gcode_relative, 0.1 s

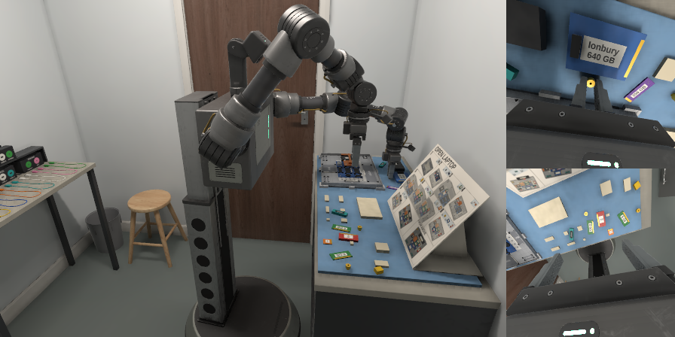R 455 -41 1107, 0 0 -100, 0 -100 0, 110. L 641 440 835, 0 0 -100, 10 -100 0, 15. Base. Camera 414 -1078 1509, -26 88 -40, 96 27 -4

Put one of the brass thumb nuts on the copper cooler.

T2 G91 G1 X0.0 Y-1.0 Z3.0 A0.0 B0.0 C0.0 S11.0
